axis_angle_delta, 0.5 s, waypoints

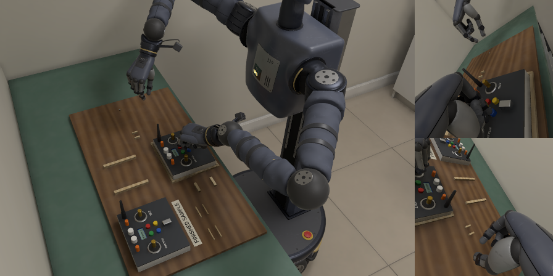R 454 -213 138, 0 0 -100, 81 59 0, 7, tips 15 31 124, 16 63 126, 7 43 74, -10 40 66, -22 39 60. L 394 19 66, 16 -27 -95, -47 83 -31, 0, tips 21 -43 81, 18 -44 123, 6 -43 75, -10 -40 66, -22 -39 59. Base. Camera 765 894 1018, -32 -64 -69, -90 44 1

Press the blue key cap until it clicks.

right position: 0.0 0.0 -0.1; gripper: 0.7; thumb: 0.0 0.0 0.0; index: -0.1 -0.1 0.0; middle: 0.0 0.0 0.0; ring: 0.0 0.0 0.0; little: 0.0 0.0 -0.1
left position: -0.1 0.8 -2.4; rotation: 0.42 0.90 0.10 0.1; thumb: 0.0 -0.1 0.0; index: 0.0 -0.2 0.0; middle: 0.0 0.0 0.1; ring: 0.0 0.0 0.1; little: 0.0 0.0 0.0
base: 0.0 0.0 0.0
